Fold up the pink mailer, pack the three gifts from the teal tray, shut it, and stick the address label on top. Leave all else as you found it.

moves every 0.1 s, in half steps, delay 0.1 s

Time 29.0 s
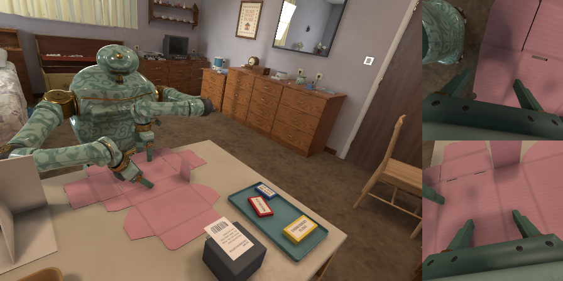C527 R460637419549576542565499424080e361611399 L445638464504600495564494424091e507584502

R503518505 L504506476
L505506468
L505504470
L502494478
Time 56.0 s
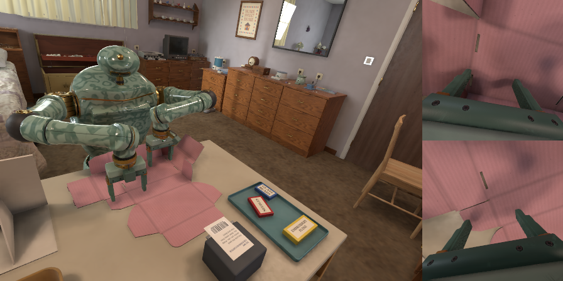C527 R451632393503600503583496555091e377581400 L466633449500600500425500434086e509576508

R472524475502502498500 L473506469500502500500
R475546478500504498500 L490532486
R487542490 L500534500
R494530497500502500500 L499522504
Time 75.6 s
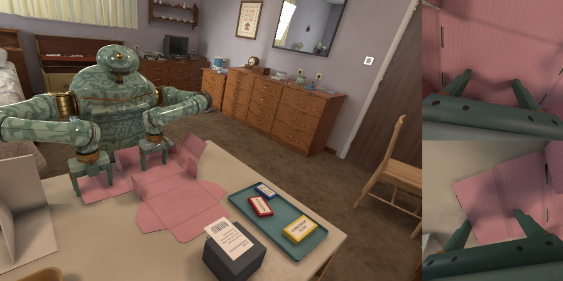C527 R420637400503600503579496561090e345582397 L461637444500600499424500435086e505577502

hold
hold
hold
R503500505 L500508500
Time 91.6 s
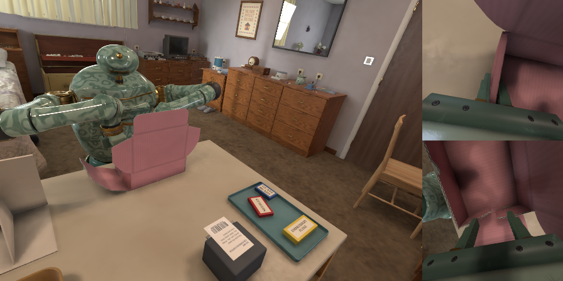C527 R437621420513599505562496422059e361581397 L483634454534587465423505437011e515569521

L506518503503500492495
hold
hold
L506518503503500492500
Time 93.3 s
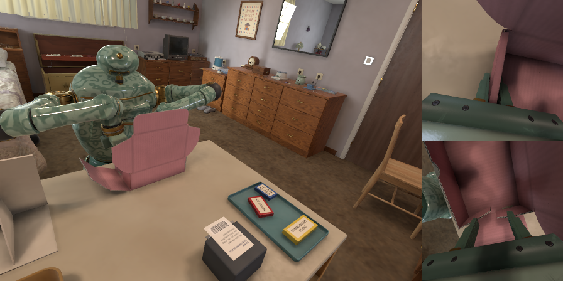C527 R437621420513599505563496422059e361582397 L483635454533588465422504437014e516569522

R473436506
R456440507500496500495
R443456489494478497500
R437472465488460496490
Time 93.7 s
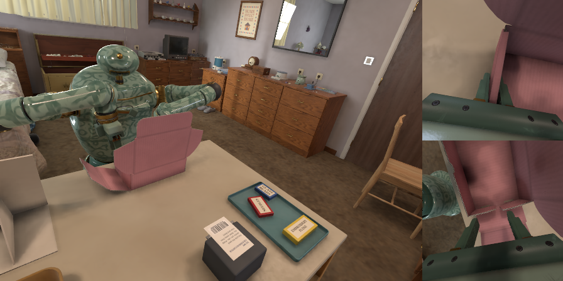C527 R432609421513599506563496423055e357575398 L483635454532588465422504437014e516569522

R436486447485446495500
R441496438483440495490
R444502430481438493500
R449506427481436493490
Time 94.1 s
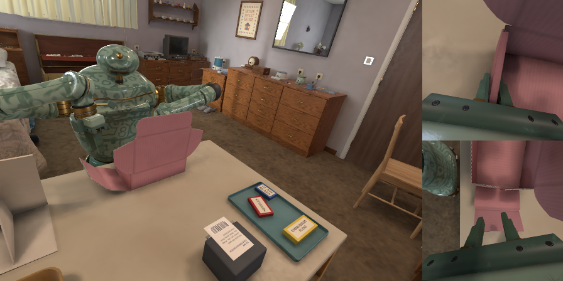C527 R418605411516599501586487451035e341573400 L483635454533588465422504437014e516569522

R453516428481436495500
R462530433481438495490
R477550452481438493500
R493568470483440493500
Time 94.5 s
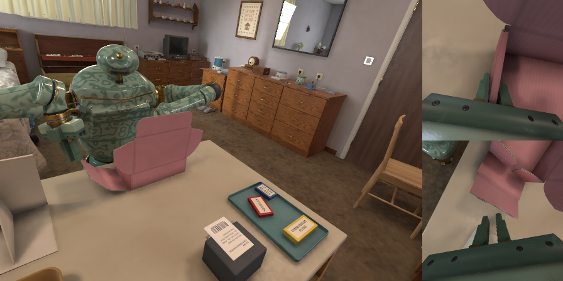C527 R408609396521598496598479498015e327577403 L483635454533588465422504437014e516569522

R503578484485454495500
R505578493490470496500
R504562499496484497500
R502542500
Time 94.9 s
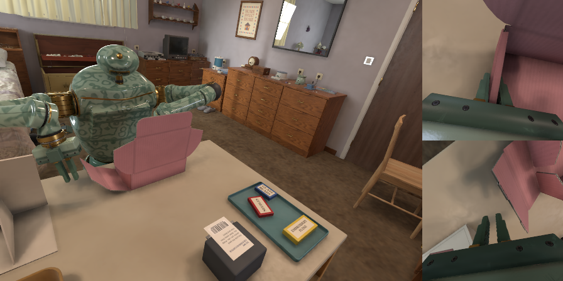C527 R407625392526596494591477534015e321584404 L483635454533588465422504437014e516569522

R502522500
hold
hold
hold
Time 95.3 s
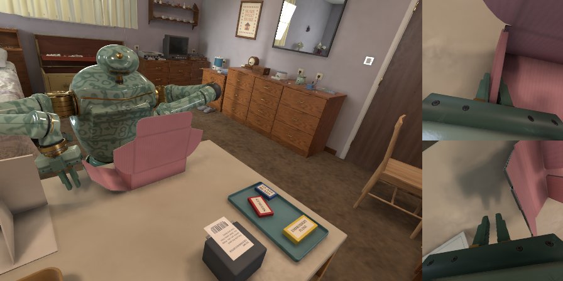C527 R407630392527596495590477537015e321586404 L483635454533588465422504437014e516569522

R522484512495492493505
R543470525492486487516
R546464532492484485500
R542464531493484483510
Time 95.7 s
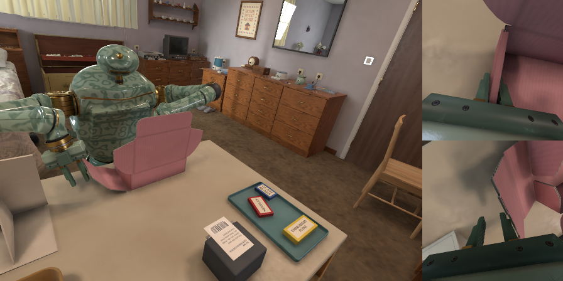C527 R413626395533594493586473543030e322586404 L483635454533588465422504437014e516569522

R540468531491486480500
R542474531493486479510
R542480529496488477500
R544486529498490475504
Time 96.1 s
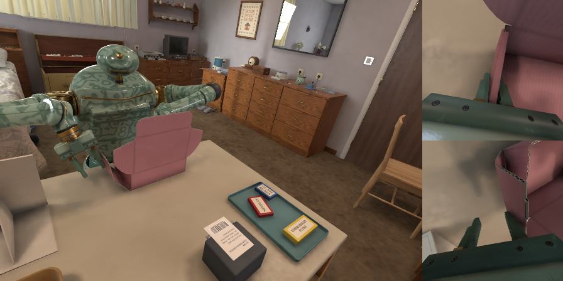C527 R422619402548588492576464554050e324585403 L483635454533588465422504437014e516569522

R545492534504494478500
R545496538511498482500e513502494
R543502535513500484500
R541506533510500487492
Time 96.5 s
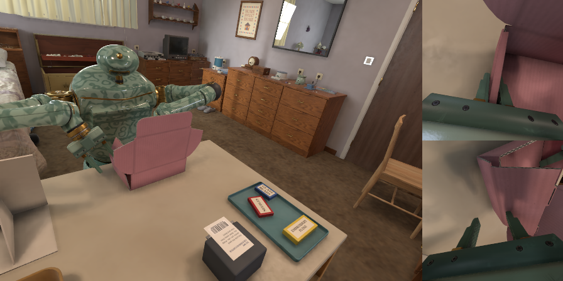C527 R432618410561579497568451555054e327587402 L483635454533588465422504437014e516569522

R536508528
R530510525499498504500
R527510523490498513500
R521512518482498521500
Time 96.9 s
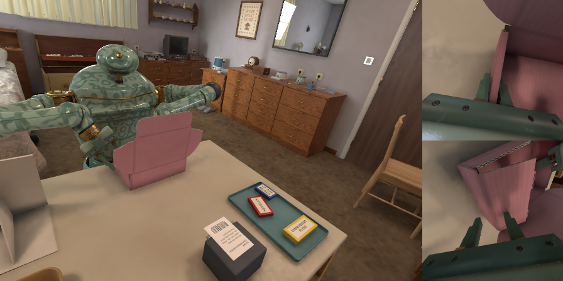C527 R439619415562578498566448554046e333587400 L483635454533588465422504437014e516569522

R513514510477500527500
R506514503477500531497
R502514498477500531500
R500516498475500530491
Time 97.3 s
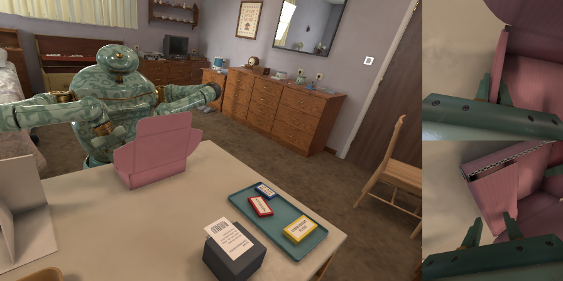C527 R441621418546587485574471561043e347580398 L483635454533588465422504437014e516569522

R497522493475500528500
R495528493477500527490
R493532493483500518494
R495540495487500508500
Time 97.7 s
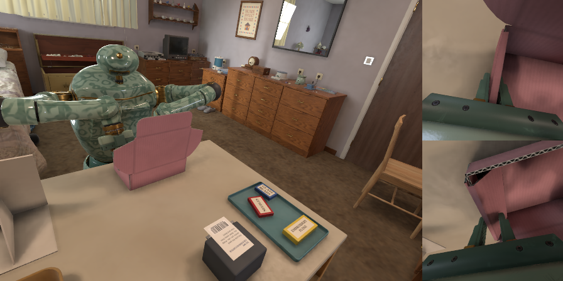C527 R441625417530591470577496564026e359572399 L483635454533588465422504437014e516569522

R497542495486502498500
R498542498487502492500 L504518499
R498534498491500494500
R498524498496500497484
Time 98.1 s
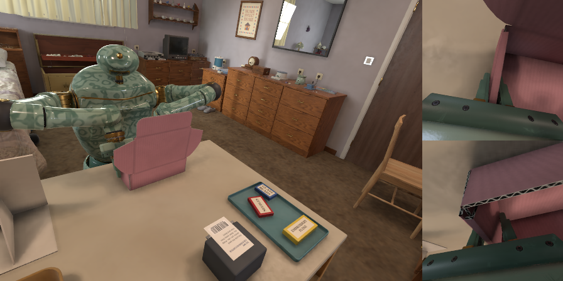C527 R440633417531587461578500563029e362574399 L483635454533588465422504437014e516569522

R496514497500500500500
R493512493
R491514491499500504500
R489518490497500506500
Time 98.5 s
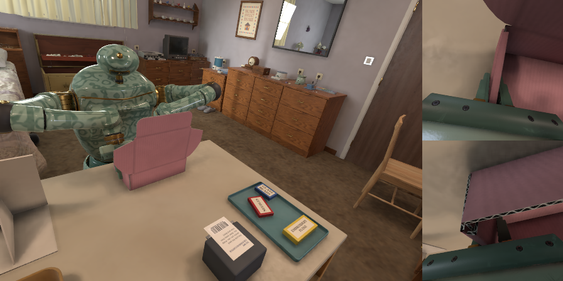C527 R440634416533586461577500564017e362576398 L483635454533588465422504437014e515569521

R488518488494502509495
R488518488494502509490
R488520488492502511492
R491520492494502509495
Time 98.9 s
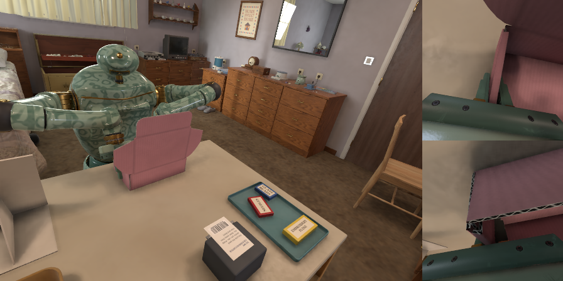C527 R439634416530586459577503564009e362575398 L483635454533588465422504437014e515569521

R491520492494502509495
R491520492497502508495
R491520492497504508500
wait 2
R495520495
R497520495
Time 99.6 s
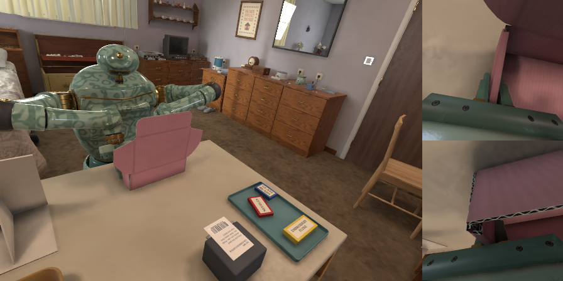C527 R439634416530586459576504564009e363574399 L483635454533588465422504437014e515569521

R496522497497504506500
R496524497499504504510
R496524497499502504504
R496524497497502506500
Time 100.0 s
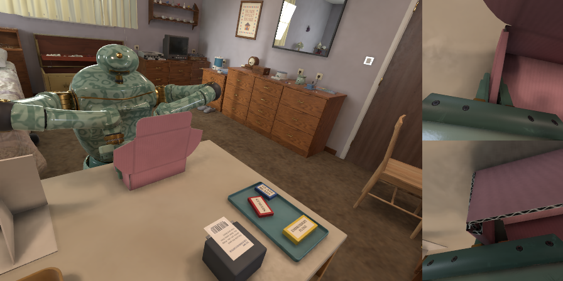C527 R439634416531586459577503564009e363575398 L483635454533588465422504437014e516569521

hold
hold
R499520496
hold
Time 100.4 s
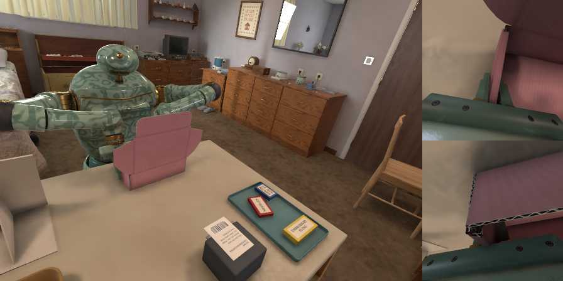C527 R439635416529587460577504564013e363575399 L483635454533588465422504437014e516569521

hold
hold
hold
hold
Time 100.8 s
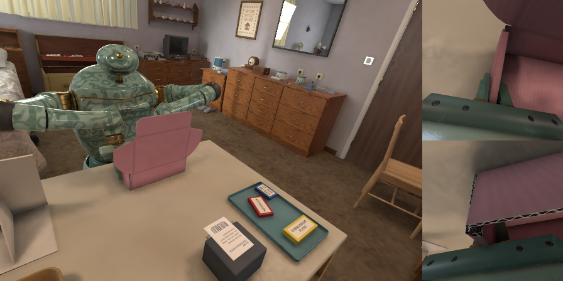C527 R439635416528587460577505564013e363575399 L483635454533588465422504437014e516569521

hold
L504512499499498492500
L504506499500496490500
hold
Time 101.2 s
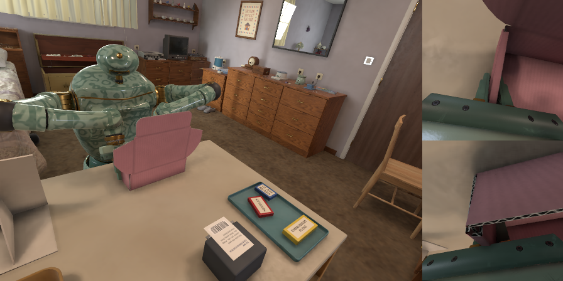C527 R439635416528587460577505564013e363575399 L483635454533588466422505437015e515569521

L504508499499498492485
L504508499501498492500
L502508498501498492500
hold
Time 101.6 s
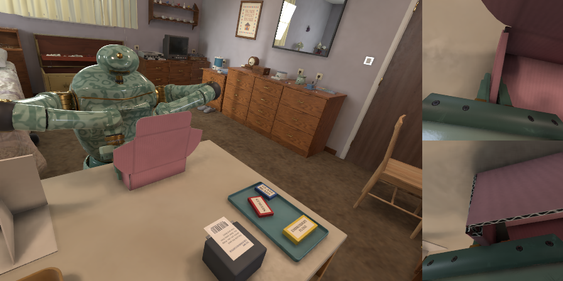C527 R439635416528587460577505564013e363575399 L483634454534588466423506437012e515568521

hold
hold
L502510498
L502518498499498492500
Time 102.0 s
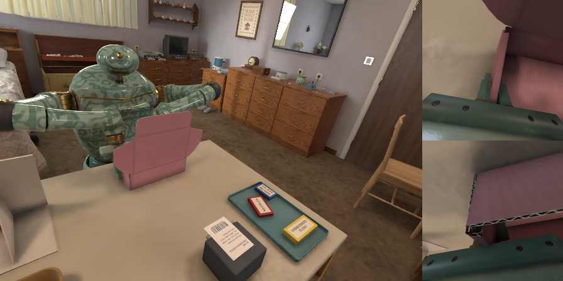C527 R439635416528587460577505564013e363575399 L483634454534588466423505437011e515569521

L502526498497498495510
L502528498499498494503
hold
L505522497499498492500
